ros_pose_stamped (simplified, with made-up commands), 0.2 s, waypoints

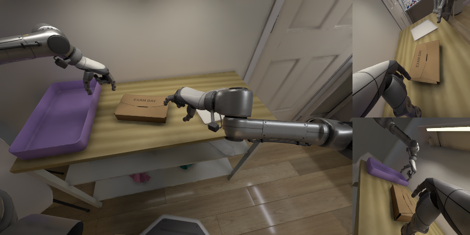R 515 60 124, 21 42 -88, 39 79 47, 54, tips 11 3 134, 17 98 135, 7 47 81, -11 43 72. L 598 394 130, -12 13 -98, -65 74 17, 53, tips 11 -4 134, 16 -99 135, 6 -47 80, -11 -44 72. Base. Head 7 48. Camera 133 11 522, 66 8 -75, 12 -99 0
right_pose: {position: {x: 0.5149, y: 0.0597, z: 0.1244}, orientation: {x: 0.218, y: 0.945, z: 0.238, w: 0.055}}
right_gripper: {position: 0.0535}
right_thumb: {thumb_x: 0.0108, thumb_y: 0.0029, thumb_z: 0.1342}
right_index: {index_x: 0.0167, index_y: 0.0983, index_z: 0.1355}
right_middle: {middle_x: 0.0066, middle_y: 0.0470, middle_z: 0.0807}
right_ring: {ring_x: -0.0107, ring_y: 0.0434, ring_z: 0.0717}
left_pose: {position: {x: 0.5977, y: 0.3940, z: 0.1296}, orientation: {x: 0.354, y: -0.931, z: -0.081, w: 0.031}}
left_gripper: {position: 0.0529}
left_thumb: {thumb_x: 0.0109, thumb_y: -0.0036, thumb_z: 0.1336}
left_index: {index_x: 0.0160, index_y: -0.0987, index_z: 0.1352}
left_middle: {middle_x: 0.0065, middle_y: -0.0466, middle_z: 0.0801}
left_ring: {ring_x: -0.0107, ring_y: -0.0436, ring_z: 0.0715}
base: {forward: 0.0000, left: 0.0000, turn_left: 0.000}
head: {pan: 0.121, tilt: 0.841}

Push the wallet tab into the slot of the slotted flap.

finished: true
